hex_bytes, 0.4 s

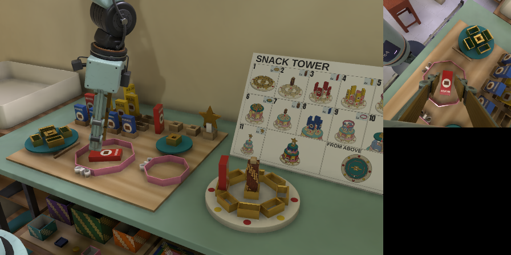R -278 473 892, -25 97 0, -1 0 100, 50. Camera 551, -2 45 89, 100 4 0

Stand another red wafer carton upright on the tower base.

74480D7A4800B987F5BBC
